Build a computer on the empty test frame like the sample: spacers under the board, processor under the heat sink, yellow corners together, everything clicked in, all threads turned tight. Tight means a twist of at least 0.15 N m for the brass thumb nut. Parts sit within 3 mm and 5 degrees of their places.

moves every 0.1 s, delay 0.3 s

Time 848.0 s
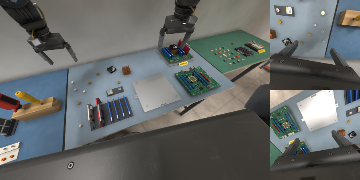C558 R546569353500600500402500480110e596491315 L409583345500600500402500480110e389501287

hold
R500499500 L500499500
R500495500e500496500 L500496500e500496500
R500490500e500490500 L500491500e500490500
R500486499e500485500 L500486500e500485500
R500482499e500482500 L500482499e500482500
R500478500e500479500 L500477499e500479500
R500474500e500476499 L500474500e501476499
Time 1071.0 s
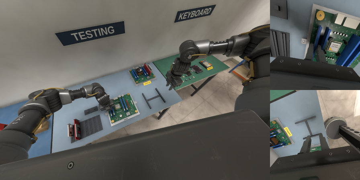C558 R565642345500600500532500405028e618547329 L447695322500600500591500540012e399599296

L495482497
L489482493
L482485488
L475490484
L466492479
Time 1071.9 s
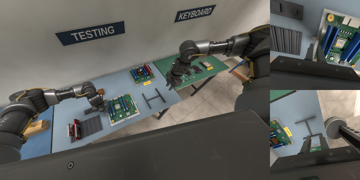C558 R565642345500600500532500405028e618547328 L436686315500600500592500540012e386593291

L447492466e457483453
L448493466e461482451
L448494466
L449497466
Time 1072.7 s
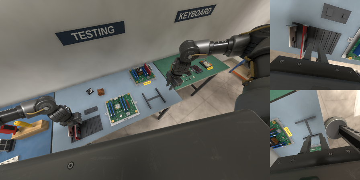C558 R565642345500600500532500405028e618547328 L395680288500600500592500540019e353580255

L478506486
L487507492
L493508495
L498506499
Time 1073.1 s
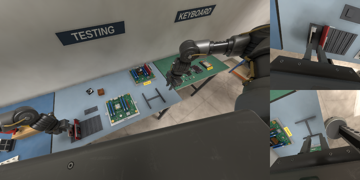C558 R565642345500600500532500405028e618547329 L378681277500600500592500540019e347574238

L499504500
L500501500
hold
hold
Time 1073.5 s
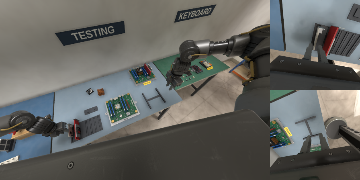C558 R565642345500600500532500405028e618547329 L375684275500600499592500540019e347575237

L500500500
L500501500
L501507500
L503513499501500500500
L503518499
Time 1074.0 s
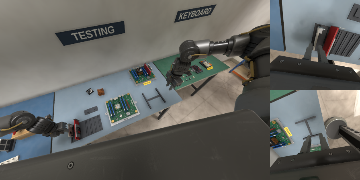C558 R565642345500600500532500405028e618547329 L375684275500600499592500540019e347575237

L501518499
L500517499500499500500
L500513499
L501507500
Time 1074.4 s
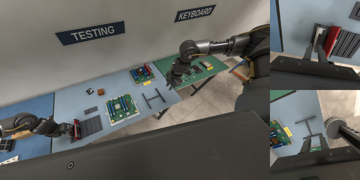C558 R565642345500600500532500405028e618547328 L376689275500600500592500540019e348578238

hold
hold
L500500500500500500480
hold
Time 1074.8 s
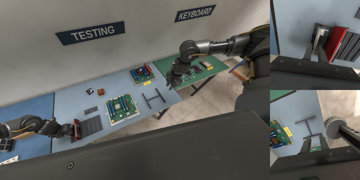C558 R565642345500600500532500405028e618547328 L376694275500600500591500540019e349581239

hold
hold
hold
hold
hold
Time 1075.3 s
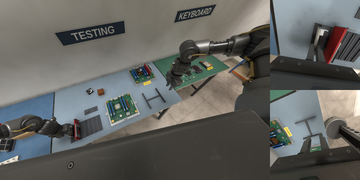C558 R565642345500600500532500405028e618547328 L376694275500600500591500540004e349581239

hold
L501494500e498493501
L501486500
L501475501
L502467501500500499500
L506461503
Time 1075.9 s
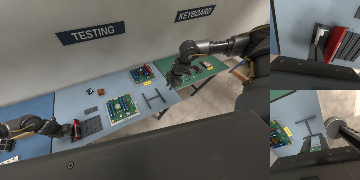C558 R565642345500600500532500405028e618547329 L376693275500600500591500540003e349580239

L510461505
L518468510
L525476515
L534487520
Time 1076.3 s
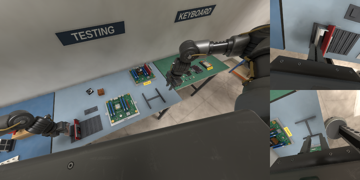C558 R565642345500600500532500405028e618547329 L377679276501600501591499540003e346573237

L541495523
L547500526e520515552
L552501529e526515558
L554502530500501500500
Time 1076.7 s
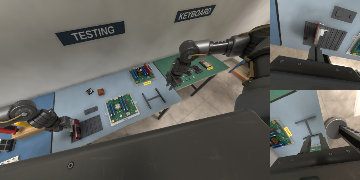C558 R565642345500600500532500405028e618547329 L389671282501600500591499540003e348572244

L555504530e537511559
L554504530e541506558
L554504530e544500556
L553504529e547499551
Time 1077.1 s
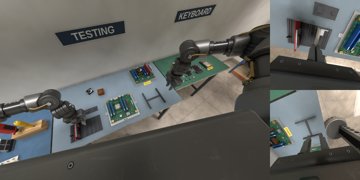C558 R565642345500600500532500405028e618547328 L410671293501600500592499540003e357579266

L553503529e548501544
L553503529e551505538
L553503529e553499536
L553504529e556496533
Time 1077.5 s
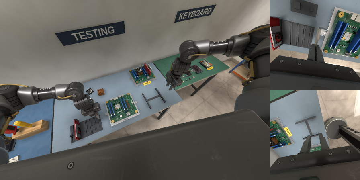C558 R565642345500600500532500405028e618547328 L435674307500600500592500540003e381580293

L553503530e555498527
L554503530e555502521
L553503529e557504517
L553504529e558503513
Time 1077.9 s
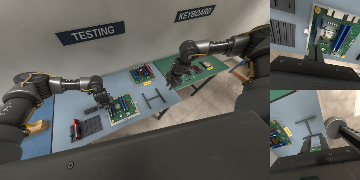C558 R565642345500600500532500405028e618548328 L454675318500600500592500540003e398580304

L551505528
L546507525
L540510522
L532514518
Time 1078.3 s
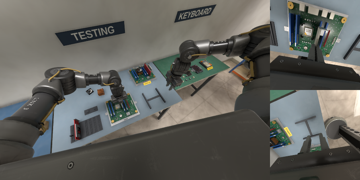C558 R565642345500600500532500405028e618547328 L476677330500600499592500540003e422581312

L525517514
L517516509
L509513505
L503508503
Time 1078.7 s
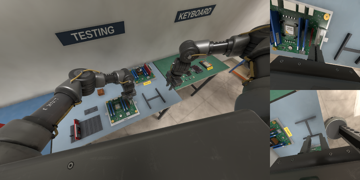C558 R565642345500600500532500405028e617547328 L492682339500600500592500540003e443583312

hold
L500501500
hold
hold
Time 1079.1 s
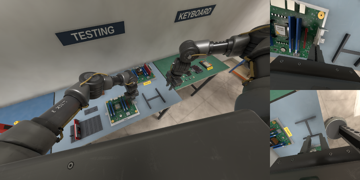C558 R565642345500600500532500405028e618547328 L495686341500600500592500540003e453587310

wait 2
L499502499
L499505498500500501500
L499506498
L500505499
